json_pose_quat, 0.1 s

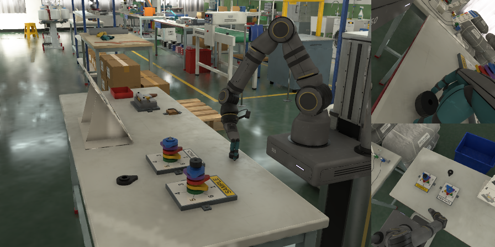R 310 -103 16, 0 0 -100, 34 94 0, 34, tips 13 7 105, 13 70 105, 5 37 63. Base. Camera 942 1053 585, -34 -88 -32, -93 36 0
{"arm": {"position": [0.310, -0.103, 0.016], "rotation": [0.000, 0.171, 0.985, 0.000], "gripper": 0.034, "thumb": [0.013, 0.007, 0.105], "index": [0.013, 0.070, 0.105], "middle": [0.005, 0.037, 0.063]}, "base": [0.000, 0.000, 0.000]}

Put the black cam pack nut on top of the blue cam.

{"arm": {"gripper": 0.027, "thumb": [0.013, 0.011, 0.105], "index": [0.013, 0.065, 0.105]}}
